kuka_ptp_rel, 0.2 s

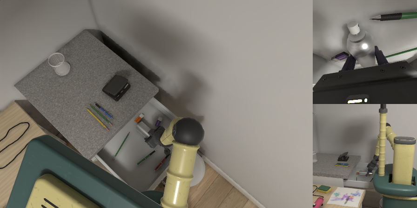R joints -28 59 14 120 142 18 162, 366 355 23, 0 46 -89, -100 0 0, 51. Torso joints 664. Camera 144 115 1274, 28 25 -93, 67 -74 0

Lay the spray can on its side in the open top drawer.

PTP_REL {A1 -0.23, A2 0.77, A3 -0.32, A4 -0.40, A5 0.16, A6 0.39, A7 -0.25}
GRIP(41.3)
